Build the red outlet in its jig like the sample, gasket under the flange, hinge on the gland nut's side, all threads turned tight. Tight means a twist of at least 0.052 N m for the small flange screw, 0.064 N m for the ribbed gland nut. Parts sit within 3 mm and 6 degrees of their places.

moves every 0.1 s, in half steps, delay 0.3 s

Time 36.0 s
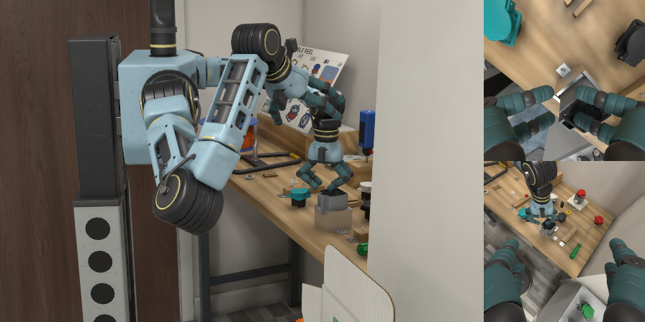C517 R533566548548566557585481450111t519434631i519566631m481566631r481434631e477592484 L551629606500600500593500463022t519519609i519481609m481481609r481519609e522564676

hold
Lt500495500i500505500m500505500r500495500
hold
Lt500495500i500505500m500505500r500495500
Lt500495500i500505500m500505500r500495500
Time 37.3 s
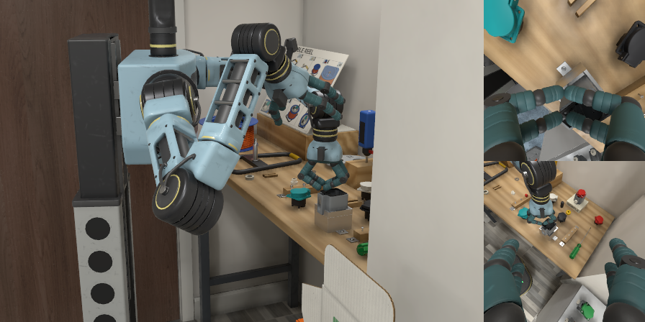C517 R533566548548566557585481450111t519434631i519566631m481566631r481434631e477592484 L551629605500600500594500466000t519506609i519492609m481490610r481510610e522564676

hold
Li500501499m500502499r500498499
Lt500499500
hold
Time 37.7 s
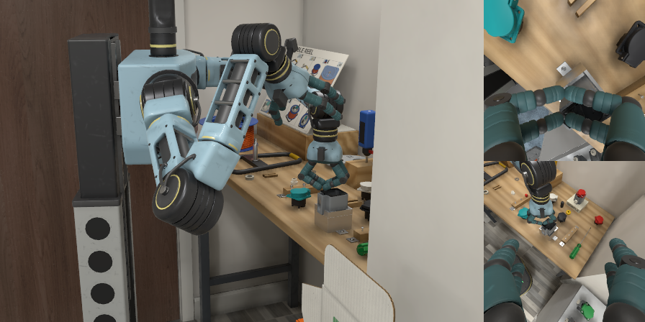C517 R533566548548566557585481450111t519434631i519566631m481566631r481434631e477592484 L551629605500600500594500466000t519507608i519493608m481492608r481509608e522564676

hold
L498496501
Lt500502500i500499500m500499500r500501500
Lt500506500i500494500m500494501r500506501
Lt500509500i500492500m500491501r500508501
Li500492501
Lr500505501
hold
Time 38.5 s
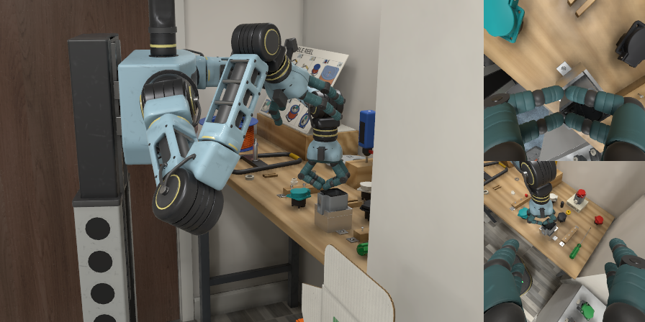C517 R533566548548566557585481450111t519434631i519566631m481566631r481434631e477592484 L551629605500600500594500466003t519510609i519490608m481490608r481510608e522564676

hold
hold
L499500503500502500500
L499502503500504500500
L499504503
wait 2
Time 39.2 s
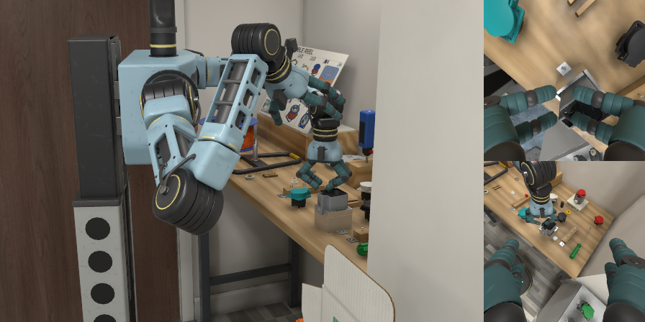C517 R533566548548566557585481450111t519434631i519566631m481566631r481434631e477592484 L551629605500600500594500466016t519516609i519484609m481484609r481516609e522564676

hold
L498500501t500495500i500505500m500505500r500495500
hold
Li500505500r500495500
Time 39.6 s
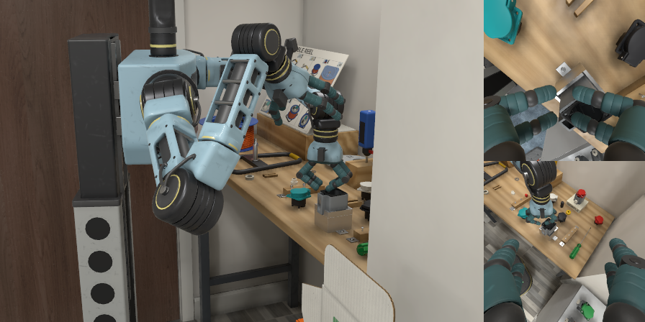C517 R533566548548566557585481450111t519434631i519566631m481566631r481434631e477592484 L551629605500600500594500465016t519516609i519484609m481484609r481516609e522564676

Lt500495500i500505500m500505500r500495500
Li500505500m500505500r500495500
Lt500495500i500505500m500499500r500495500
Lt500495500i500505500m500499499r500500499
Lt500500499i500501498m500503497r500497497
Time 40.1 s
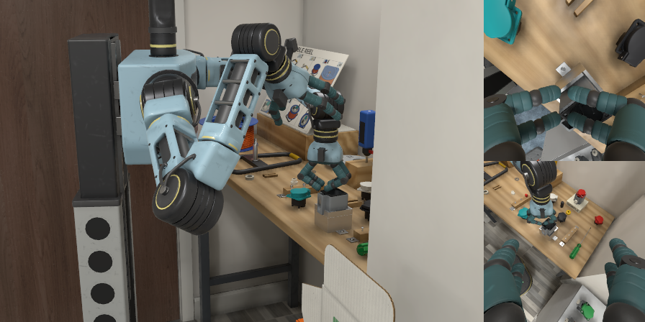C517 R533566548548566557585481450111t519434631i519566631m481566631r481434631e477592484 L551630605500600500594500465005t519510609i519489609m481489609r481511609e522564676

Lt500501499i500501498
Lr500497498
Lt500500499i500502498m500505498r500496497
Lt500499499i500502498m500506497r500495497
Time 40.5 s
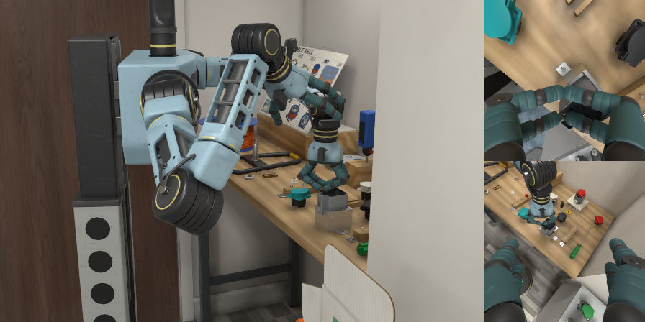C517 R533566548548566557585481450111t519434631i519566631m481566631r481434631e477592484 L551630605500600500594500465000t519507609i519493609m481488609r481510609e522564676

hold
hold
L499498503t500500501i500501500m500503499r500497499
Li500501500
L499496503500504500500i500501500r500497498
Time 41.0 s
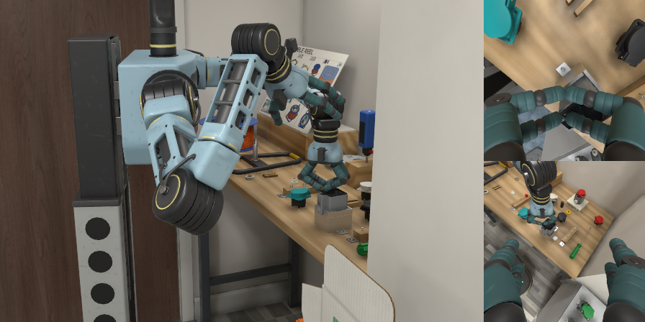C517 R533566548548566557585481450111t519434631i519566631m481566631r481434631e477592484 L551629605500600500594500465000t519507608i519494608m481490609r481510609e522564676

L502496504500508500500t500499499i500501499m500504498r500496497
L503498505500510500500i500502498m500505497
L503498505500510500500
L502500504500508500500i500500499m500503498r500497498
hold
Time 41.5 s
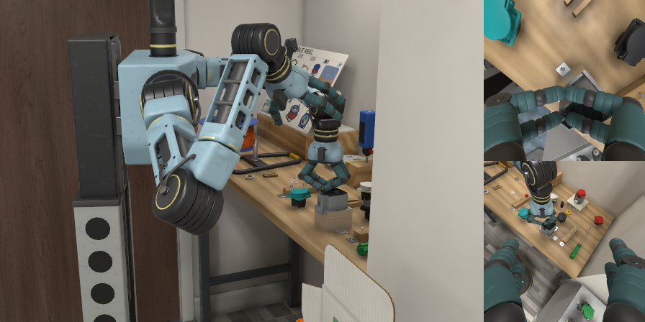C517 R533566548548566557585481450111t519434631i519566631m481566631r481434631e477592484 L551629606500600500593500463000t519507608i519493608m481489610r481509609e522564676

hold
hold
Li500502499m500505497r500496497
hold
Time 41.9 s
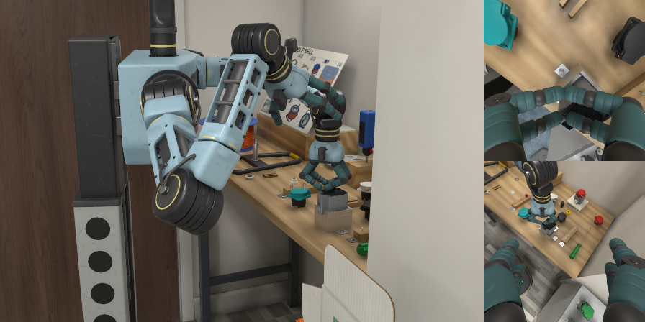C517 R533566548548566557585481450111t519434631i519566631m481566631r481434631e477592484 L552629606500600500591500459000t519507608i519493608m481490609r481510609e522564676

hold
L497500504i500501500m500503498r500497498
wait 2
L496500502
hold
L496500502
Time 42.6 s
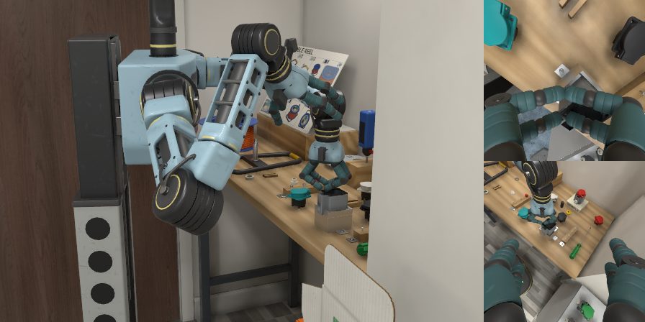C517 R533566548548566557585481450111t519434631i519566631m481566631r481434631e477592484 L552629606500600500591500459000t519507608i519493608m481490609r481510609e522564676

hold
hold
hold
hold
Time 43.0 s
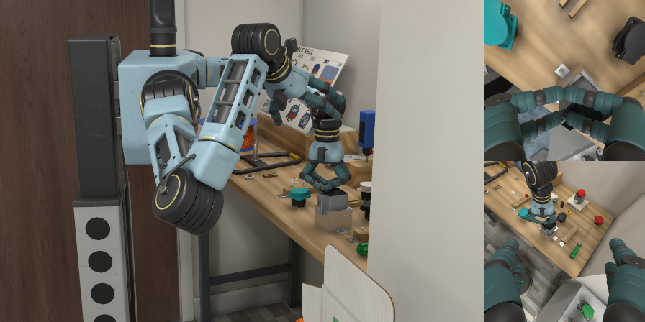C517 R533566548548566557585481450111t519434631i519566631m481566631r481434631e477592484 L552629606500600500591500459000t519507608i519493608m481490609r481510609e522564676

L497500504
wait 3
Lt500501500i500499499m500502498r500498498
Lt500506501i500495500m500497499r500503499
Lt500510502i500490501m500493500r500508500
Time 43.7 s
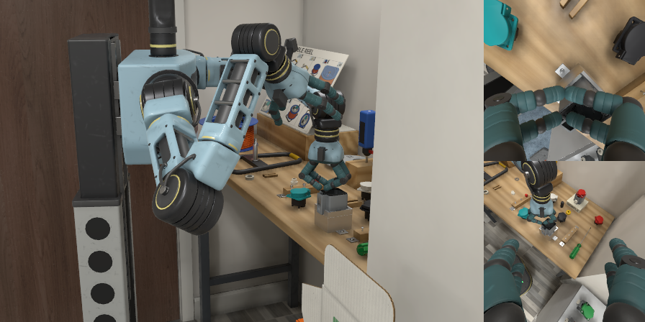C517 R533566548548566557585481450111t519434631i519566631m481566631r481434631e477592484 L552629606500600500591500459000t519507608i519493608m481490609r481510609e522564676

Lt500511501i500489501m500491500r500509500
hold
Lm500496500
Lt500501500
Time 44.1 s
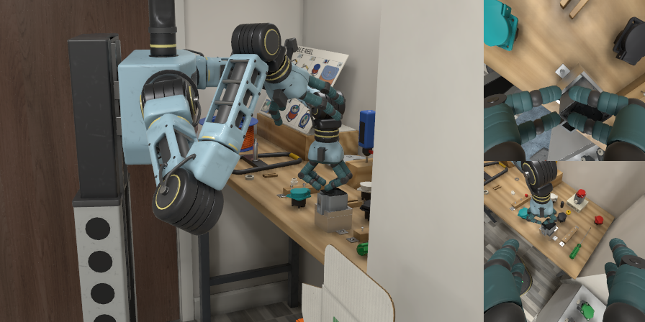C517 R533566548548566557585481450111t519434631i519566631m481566631r481434631e477592484 L551630606500600500591500459010t519514609i519487608m481486609r481514609e522564676

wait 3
L496492502
L496482502
L496464502500498500500
L498448501
L498446501500496500500
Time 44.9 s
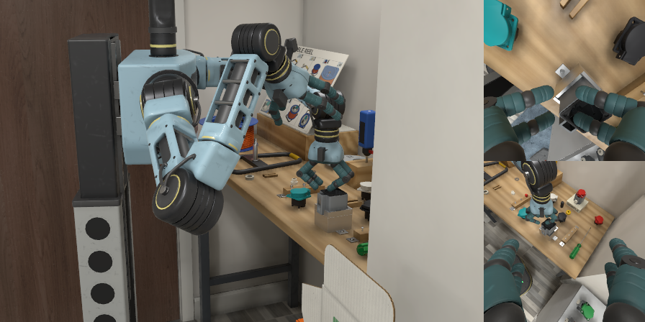C517 R533566548548566557585481450111t519434631i519566631m481566631r481434631e477592484 L551629606500600500591500459022t519519609i519481609m481481609r481519609e522564676

L498452501
L499468503
hold
hold
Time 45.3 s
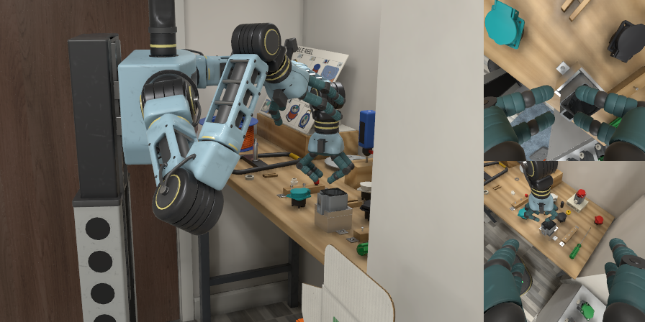C517 R533566548548566557585481450111t519434631i519566631m481566631r481434631e477592484 L551623606500600500591500460022t519519609i519481609m481481609r481519609e522561677

L496496502
hold
hold
hold
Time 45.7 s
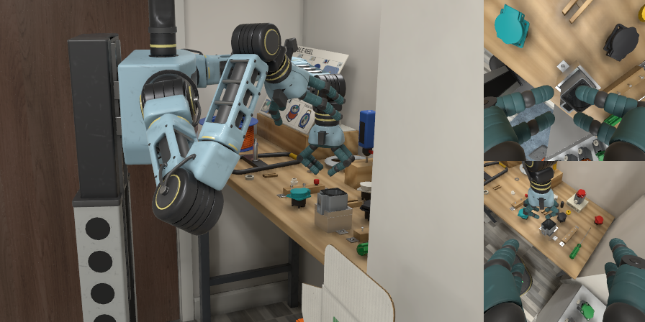C517 R533566548548566557585481450111t519434631i519566631m481566631r481434631e477592484 L551619606500600500592500460022t519519609i519481609m481481609r481519609e522560677

B502502506
B505505517
B510509530
B514512542
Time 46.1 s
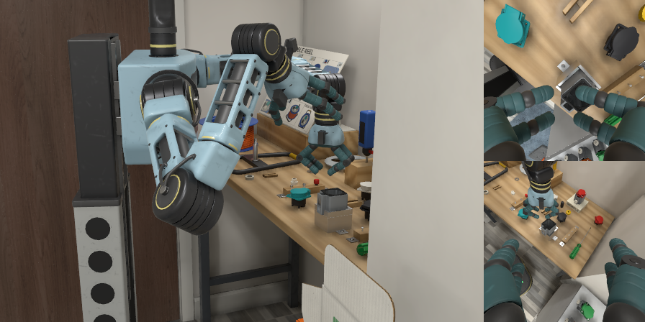C517 R533566548548566557585481450111t519434631i519566631m481566631r481434631e477592484 L551619606500600500592500460022t519519609i519481609m481481609r481519609e522559677

B517516553
B519519563
B522521570
B524523576
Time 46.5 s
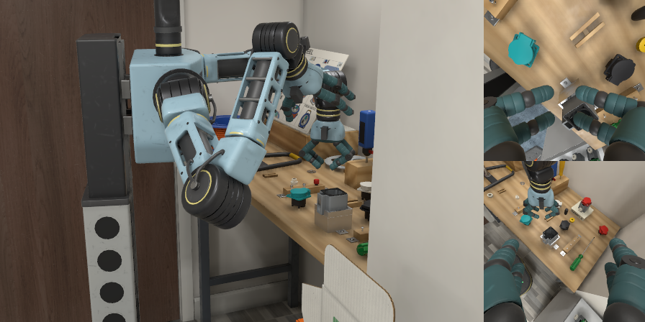C517 R542566561543566561589481458111t519434631i519566631m481566631r481434631e489591491 L554619621500600501595500469022t519519609i519481609m481481609r481519609e520560686

B525524580
B525525583
B525525583
B524525580
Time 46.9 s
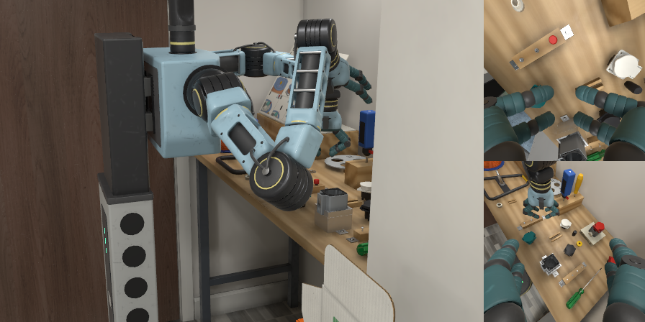C517 R556566592530566569595481477111t519434631i519566631m481566631r481434631e517591511 L557619653500600500599500489022t519519609i519481609m481481609r481519609e510559709

B523523575
B521521569
B519518561
B516515552
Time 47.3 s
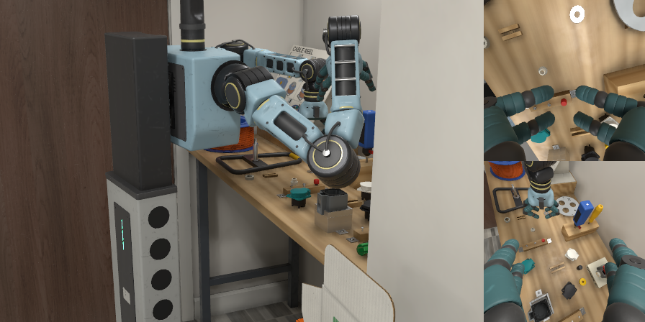C517 R564566626515566573598481497111t519434631i519566631m481566631r481434631e546592542 L552619685500600500600500509022t519519609i519481609m481481609r481519609e492559733

B513511541
B509508528
B505505515
hold
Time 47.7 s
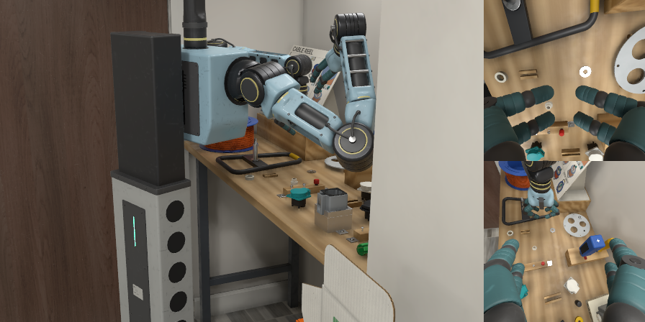C517 R565566658501566575597481516111t519434631i519566631m481566631r481434631e562592570 L542619714500600500596500529022t519519609i519481609m481481609r481519609e476559748

hold
hold
hold
hold
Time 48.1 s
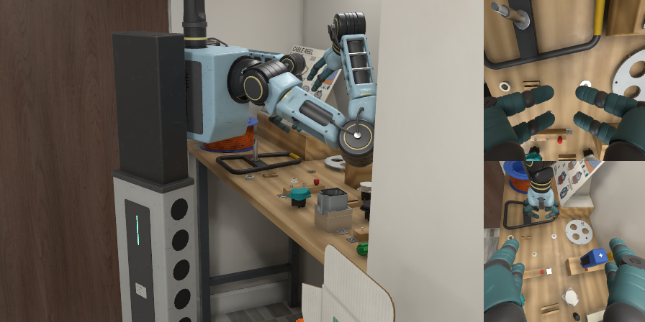C517 R564566665498566575596481520111t519434631i519566631m481566631r481434631e566592580 L539619720500600500595500532022t519519609i519481609m481481609r481519609e470559753

hold
hold
hold
R504500491497504499500
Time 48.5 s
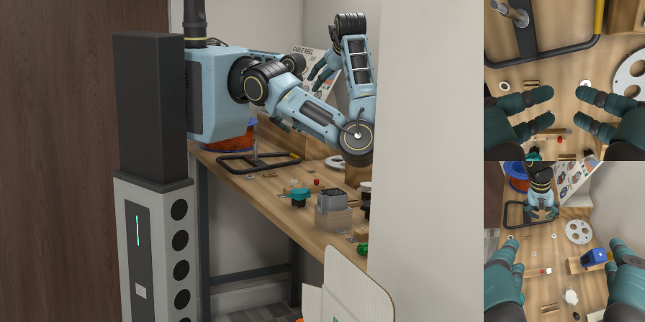C517 R565566665498566575596481520111t519434631i519566631m481566631r481434631e566592579 L539619719500600500595500532022t519519609i519481609m481481609r481519609e470559752

R512500480493508499500t500506500i500494500m500494500r500506500
R529502461487514500500t500512500i500488500m500488500r500512500
R546504441480520501500t500512500e492486479
R563510421474526502500t500511500i500489500m500489500r500511500e483478462
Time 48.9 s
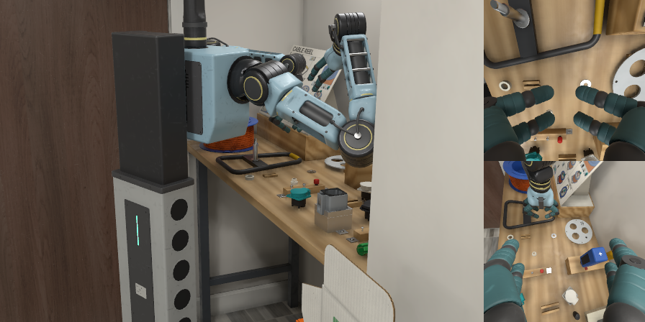C517 R565566664498567574596481519111t519434631i519566631m481566631r481434631e566592579 L539619719500600500595500532022t519519609i519481609m481481609r481519609e470559752

R572514408471532504500t500511500i500489500m500489500r500511500e475468446
R577520400469534505500t500511500i500489500m500489500r500511500e468466442
R581526399469534505500t500510500i500489500m500489500r500511500e464468442
R582532400469532505500t500503500i500496500m500496500r500504500e465470448
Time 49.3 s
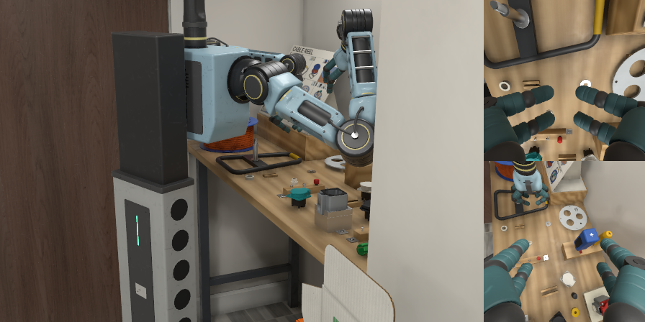C517 R573567655505574567598484511088t519449631i519553631m481553631r481447631e564591577 L539619719500600500595500532022t519519609i519481609m481481609r481519609e470559752

R582538400470532506500t500512499i500481499m500481499r500519499e460470448
R580544401471530505500t500502500i500497500m500497500r500504500e460470451
R580550401472530507500t500513499i500482498m500482498r500518498e459468454
R578558402472530507500t500496500i500505500m500505500r500495500e462474461
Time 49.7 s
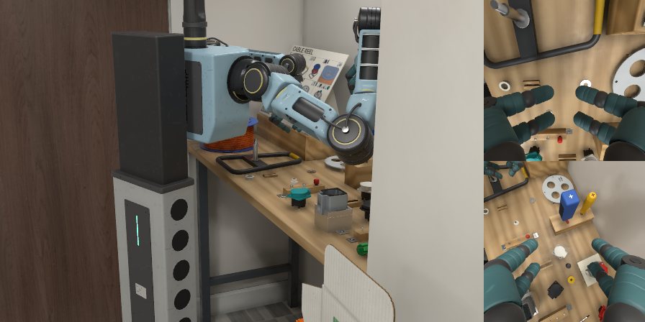C517 R586572640513583554599487496068t519459631i519543632m481543632r481457632e559587569 L539619719500600500595500532022t519519609i519481609m481481609r481519609e470559752

R578562402473530509500r500494500e473480473
R577568405474530511500i500509500m500509500e479490481
R577572408474530511500e487492488
R574578411476528510500e492492493
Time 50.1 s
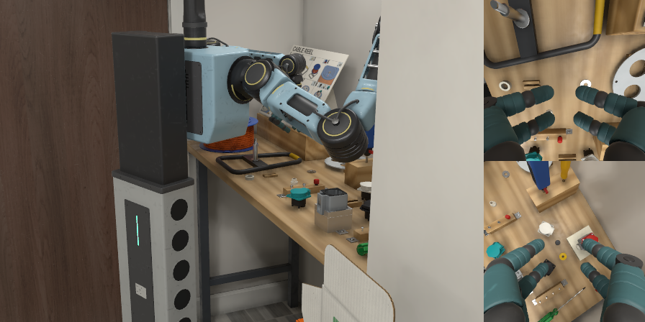C517 R599580625516591539598491482051t519465631i519533631m481533631r481468631e553582561 L539619719500600500595500532022t519519609i519481609m481481609r481519609e470560752

R572582412477526512500
R569588416479526511500
R566592417479526513500
R563596421479526513500
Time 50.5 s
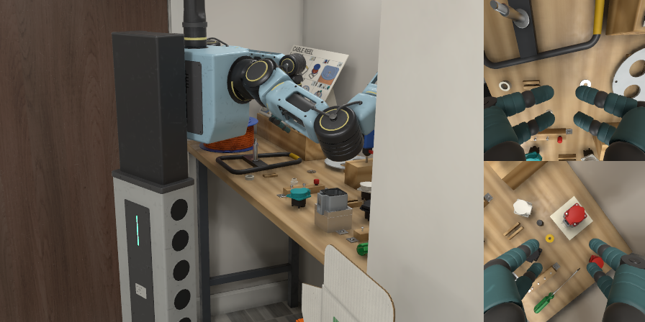C517 R611591610515596526595494469063t519460631i519540631m481540631r481461631e551581559 L539619719500600500595500532022t519519609i519481609m481481609r481519609e470559752

R560600425479524513500
R558602428481524512500
R557604431483524511500
R551602436484522513500
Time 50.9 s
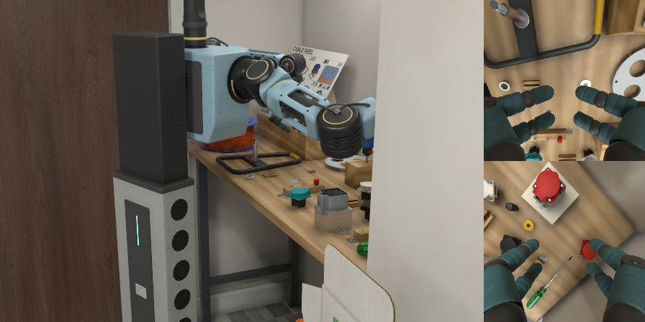C517 R621606598510599514590497457063t519460631i519540631m481540631r481460631e551579559 L539619719500600500595500532022t519519609i519481609m481481609r481519609e470559752

R545594443486520512500
R536576455488516508500
R524554468491512505500
R512530480
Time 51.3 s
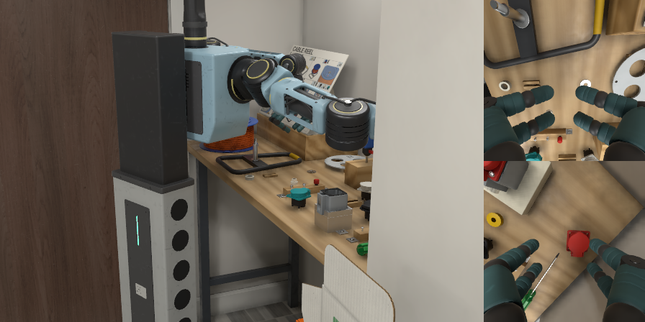C517 R630622588503600505584500446063t519460631i519540631m481540631r481460631e555576561 L539619719500600500595500532022t519519609i519481609m481481609r481519609e470559752

hold
R500504496
hold
hold
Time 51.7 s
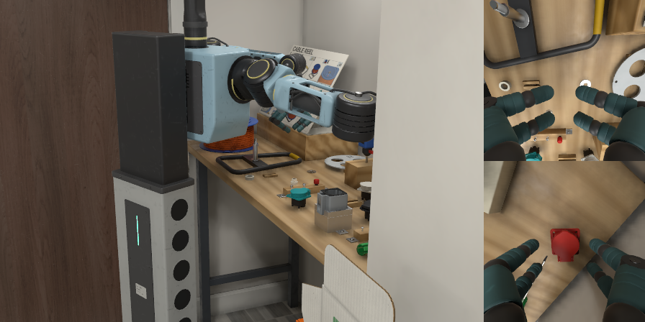C517 R634631583499600500581501441063t519460631i519540631m481540631r481460631e560573564 L539619719500600500595500532022t519519609i519481609m481481609r481519609e470559752

R497498499
hold
hold
R496496500
R493494499
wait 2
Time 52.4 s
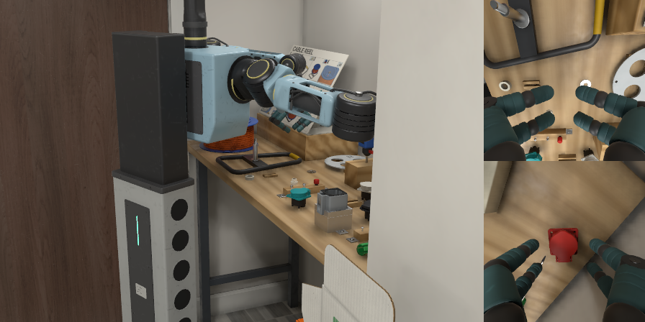C517 R634631582500600500581500441063t519460631i519540631m481540631r481460631e560573564 L539619719500600500595500532022t519519609i519481609m481481609r481519609e470559752

hold
hold
R498504501
R499512503500498500500
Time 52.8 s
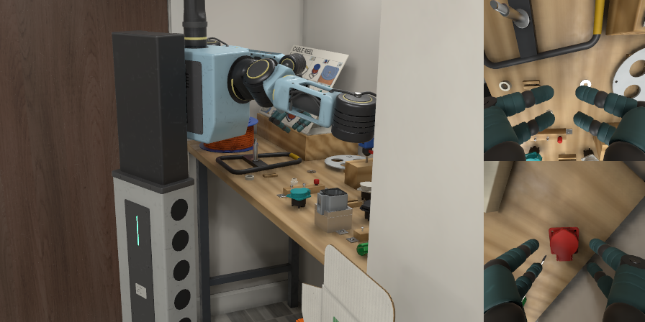C517 R634631582500600500581500441063t519460631i519540631m481540631r481460631e559573564 L539619719500600500595500532022t519519609i519481609m481481609r481519609e470559752

R500526504
R501538506499496498500
R500544504e505506506
R499544503e505508506
R498534501e505508506
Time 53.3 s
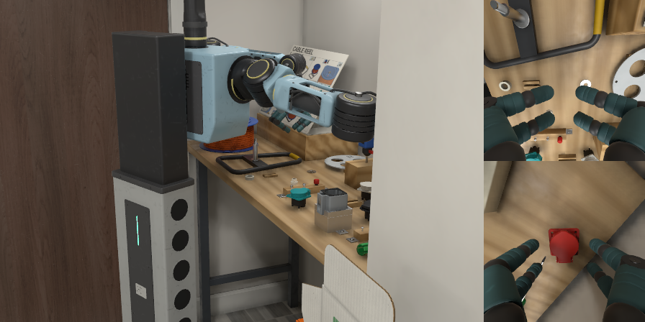C517 R634632582500600500581500441063t519460631i519540631m481540631r481460631e560573564 L539619719500600500595500532022t519519609i519481609m481481609r481519609e470559752

R498524501
R498512501
hold
hold
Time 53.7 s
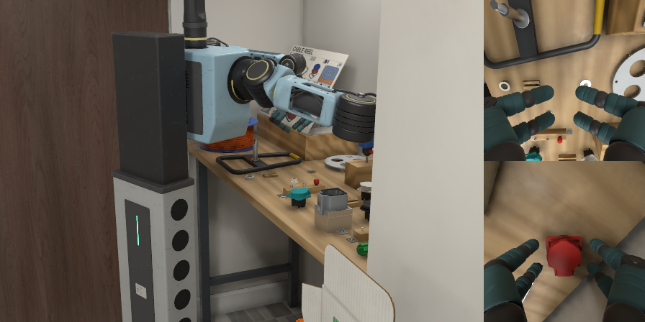C517 R635639583500600499582500442063t519460631i519540631m481540631r481460631e560574565 L539619719500600500595500532022t519519609i519481609m481481609r481519609e470560752

Rt500506500i500494500m500494500r500505500
R496498500t500503500i500496500m500496500r500504500
Rt500512499i500482498m500482498r500518498
Rt500505500i500495500m500495500r500505500
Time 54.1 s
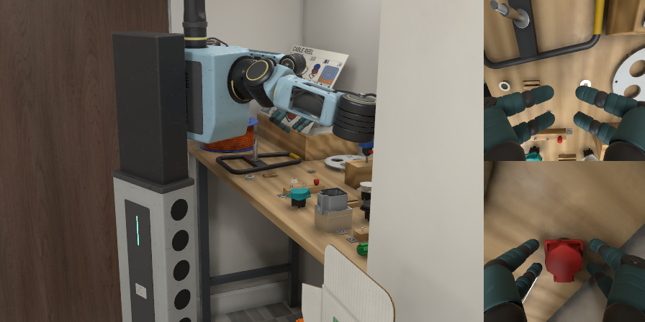C517 R635641583500600500582500443063t519460631i519540631m481540631r481460631e561574565 L539619719500600500595500532022t519519609i519481609m481481609r481519609e470559752

Rt500505500i500495500m500495500r500505500
Rt500505500i500492499m500491499r500509499
Rt500510498i500483496m500482496r500518496
Rt500513497i500478494m500478494r500522494
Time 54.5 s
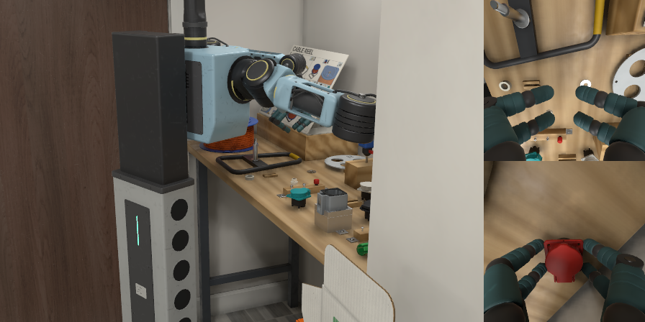C517 R635641583500600500582500442046t519468631i519531631m481531631r481468631e561574565 L539619719500600500595500532022t519519609i519481609m481481609r481519609e470559752

Rt500512497i500481495m500481495r500520495
Rt500510498i500484496m500484496r500517496
Rt500508499i500486497m500485497r500515497
Rt500507499i500487497m500487497r500514497
Rr500513497
Rt500507499i500488498m500488498
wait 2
R497492499
R497486499
R496468500
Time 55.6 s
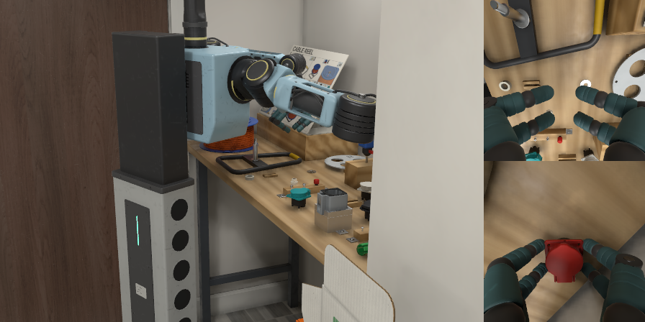C517 R635641583500600500582499442045t519469631i519530631m481531631r481469631e561574565 L539619719500600500595500532022t519519609i519481609m481481609r481519609e470559752

R496450500
R496432502
R496424502
R496432500
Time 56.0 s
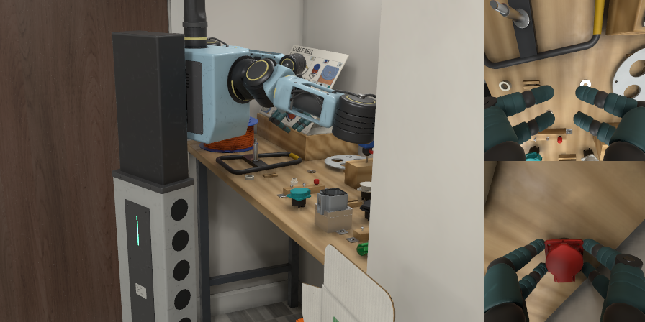C517 R635639583500600500582500442045t519469631i519530631m481531631r481469631e560574565 L539619719500600500595500532022t519519609i519481609m481481609r481519609e470559752

R496448500
R497468499
hold
hold
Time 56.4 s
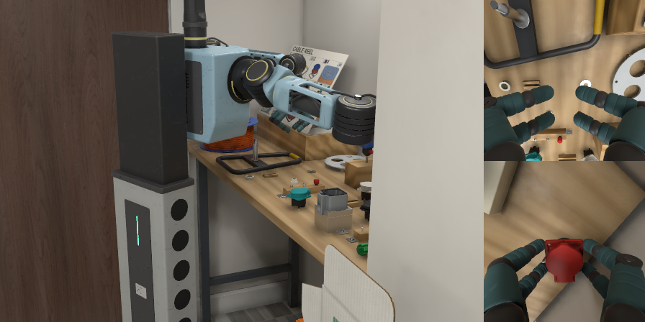C517 R635628583501600500582499443045t519469631i519530631m481531631r481469631e560574564 L539619719500600500595500532022t519519609i519481609m481481609r481519609e470559752

hold
R496496500
hold
hold
hold
